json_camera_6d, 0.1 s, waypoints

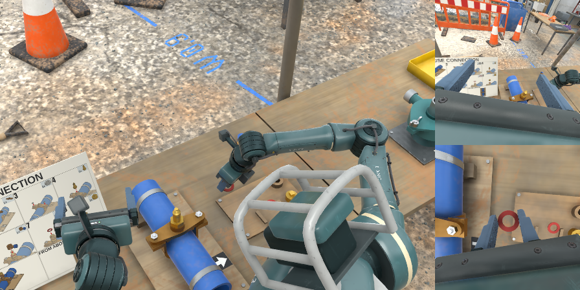R 25 104 1528, -29 49 82, 64 -54 55, 35. L -224 101 1007, -22 -46 86, 98 -13 17, 110. Base. Camera 1327, 2 -70 -71
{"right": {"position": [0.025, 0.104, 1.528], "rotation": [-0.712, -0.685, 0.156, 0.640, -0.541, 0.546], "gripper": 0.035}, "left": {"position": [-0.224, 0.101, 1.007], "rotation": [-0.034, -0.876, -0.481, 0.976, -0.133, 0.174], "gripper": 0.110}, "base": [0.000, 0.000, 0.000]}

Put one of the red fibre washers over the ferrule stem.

{"right": {"position": [-0.014, 0.086, 1.457], "rotation": [-0.777, -0.624, 0.086, 0.541, -0.591, 0.599], "gripper": 0.028}, "left": {"position": [-0.224, 0.101, 1.006], "rotation": [-0.034, -0.876, -0.481, 0.976, -0.133, 0.174], "gripper": 0.110}, "base": [0.000, 0.000, 0.000]}
